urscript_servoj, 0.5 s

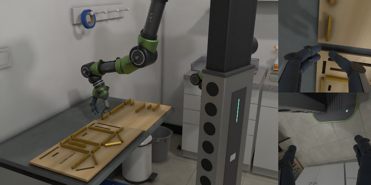R joints 0 -28 84 0 -112 0, 71 -221 804, -28 0 -96, 96 0 -28, 126, tips 0 -75 146, 12 74 147, -12 74 147. L joints 14 9 68 3 -111 6, 449 312 865, 10 4 -99, -93 -35 -11, 16, tips 0 17 146, 12 -16 146, -12 -16 147. Torso joints 827. Base. Camera -803 1182 1484, 69 -64 -32, -68 -73 -1
servoj([-0.0008, -0.4896, 1.4725, -0.0004, -1.9635, 0.0027]) # right
rq_move(0) # right
set_thumb([0.000, -0.075, 0.146]) # right
set_index([0.012, 0.074, 0.147]) # right
set_middle([-0.012, 0.074, 0.147]) # right
servoj([0.2517, 0.1637, 1.1929, 0.0582, -1.9395, 0.1122]) # left
rq_move(222) # left
set_thumb([0.000, 0.017, 0.146]) # left
set_index([0.012, -0.016, 0.146]) # left
set_middle([-0.012, -0.016, 0.147]) # left
set_torso([0.827])
set_base([0.000, 0.000, 0.0000])

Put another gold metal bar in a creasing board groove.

servoj([0.1426, 0.1957, 1.1337, 0.1293, -1.9085, 0.2219]) # left
